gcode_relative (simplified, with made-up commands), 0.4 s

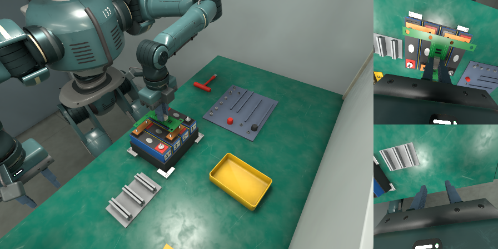R 400 -372 991, 0 0 -100, 8 -100 0, 46. L 406 -11 953, 0 0 -100, -8 100 0, 13. Base. Camera 791 -312 1425, -47 49 -73, 76 65 -4

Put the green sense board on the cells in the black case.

T2 G91 G1 X-2.4 Y-4.9 Z-5.4 A0.1 B-0.1 C-0.2 S0.0
